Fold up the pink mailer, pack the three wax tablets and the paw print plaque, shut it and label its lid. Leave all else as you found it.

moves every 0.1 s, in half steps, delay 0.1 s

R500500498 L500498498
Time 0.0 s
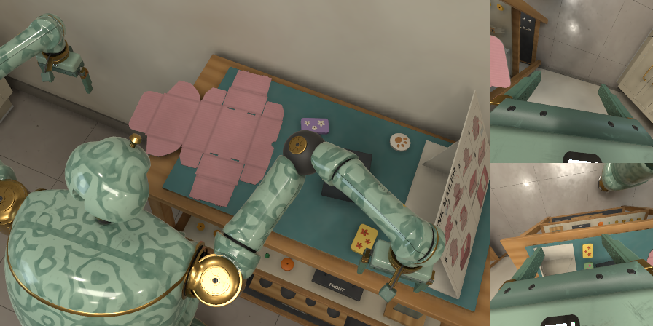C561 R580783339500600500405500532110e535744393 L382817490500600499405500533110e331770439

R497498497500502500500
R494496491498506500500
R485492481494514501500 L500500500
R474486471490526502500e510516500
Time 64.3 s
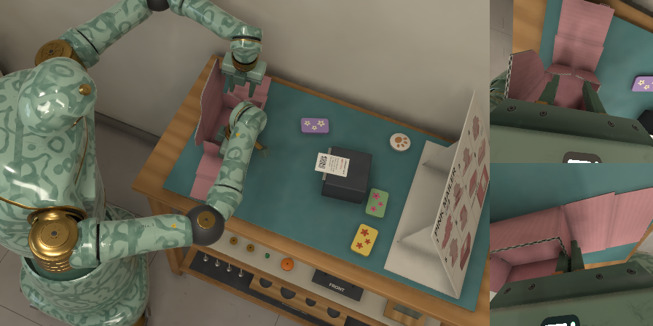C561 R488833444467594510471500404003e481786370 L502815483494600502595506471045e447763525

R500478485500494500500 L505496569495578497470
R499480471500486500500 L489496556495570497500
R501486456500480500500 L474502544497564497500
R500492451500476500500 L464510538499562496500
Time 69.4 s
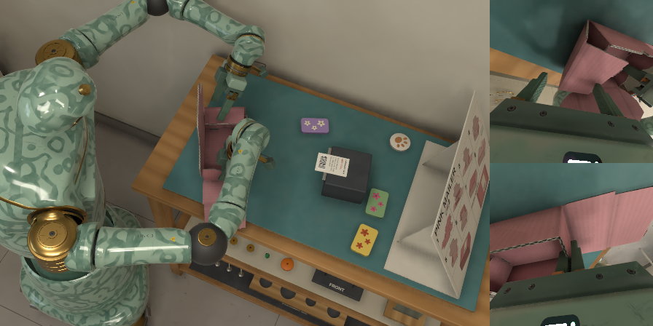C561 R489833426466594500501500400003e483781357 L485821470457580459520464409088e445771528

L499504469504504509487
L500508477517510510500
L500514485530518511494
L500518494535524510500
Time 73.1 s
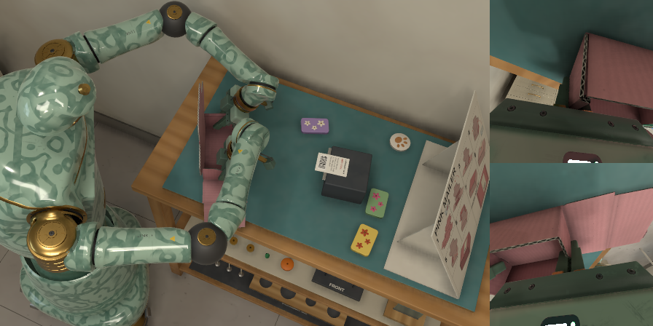C561 R489833426466594500501500400003e483781357 L484834467441581500501501400010e459769508

L500522498
hold
hold
hold
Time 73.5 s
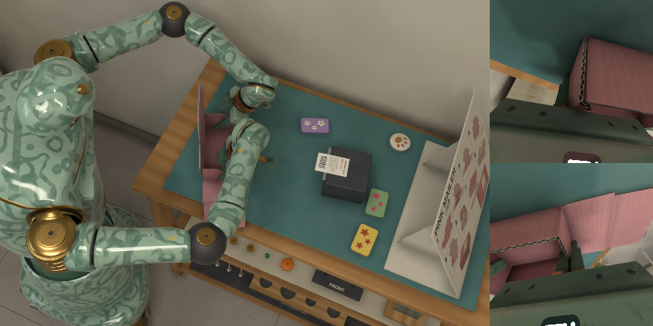C561 R489833426466594500501500400003e483782357 L484835467443582500501501400010e459769508

L496506499500498506510
L496498499500498506503
L498492499
R500506498500500500528 L498492499
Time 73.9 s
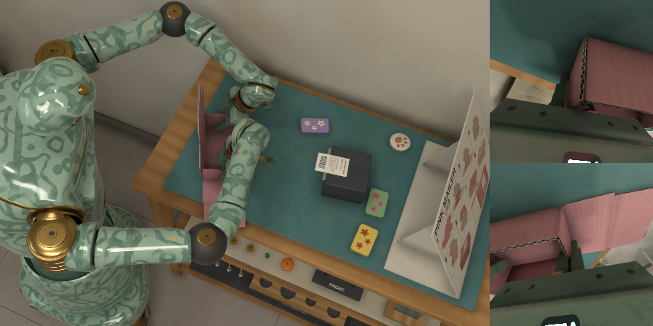C561 R489833426466594500501500400003e483782357 L484834467443582500501501400013e459769509

R498502499 L498494499
R496494499 L498496500499500502487
R496472501 L498496500
R498454500
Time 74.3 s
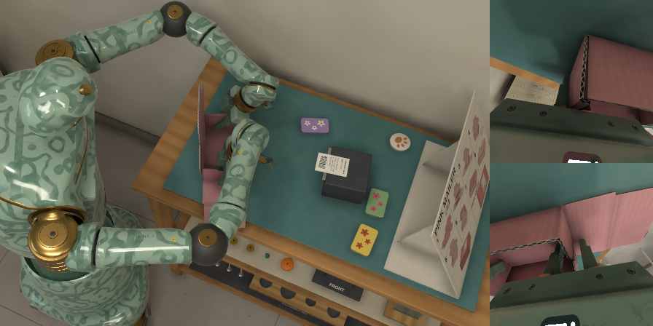C561 R489833426466594500501500400031e483782357 L484833467441581499502500400009e459769508

R500428500e503462503
R503410495500500500470e502450500 L500498500
R503432472499500494500e500460475 L498490500
R504470443499498488500 L497482497500498500500
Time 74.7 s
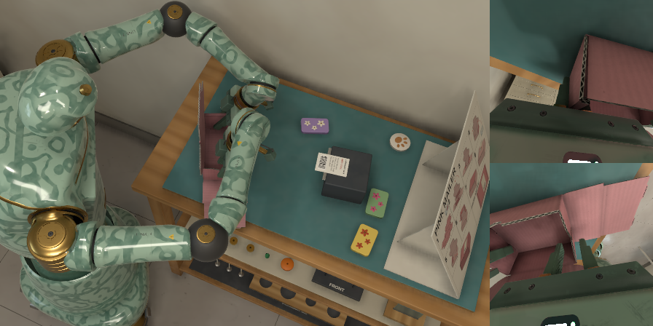C561 R489819425466594500501501400031e483774357 L484833467441581499502500400009e459769508

R515490420500488485500 L490480484500488500500
R533492409502476485500 L483482471500478500500
R551496407502466485500 L475488459498468500500
R565500405502460485500 L473492449498460500500
